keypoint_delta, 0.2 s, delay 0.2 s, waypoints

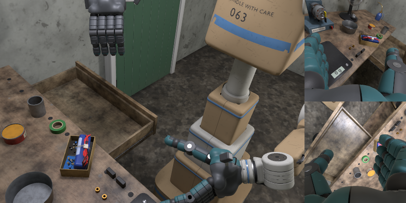R -112 488 880, 11 97 -22, -4 -21 -98, 113, tips 0 -71 181, 43 67 183, 14 67 183, -14 67 183, -43 67 183. L 100 615 418, -95 30 12, 3 -29 96, 156, tips 0 97 180, 43 -93 183, 14 -93 183, -14 -93 183, -43 -93 183. Camera 961, 5 65 76, 100 -7 0

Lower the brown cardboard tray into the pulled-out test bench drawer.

R488494463534500467461490493t500501500i500498500m500498500r500498500l500498500 L458495511517473518501542549
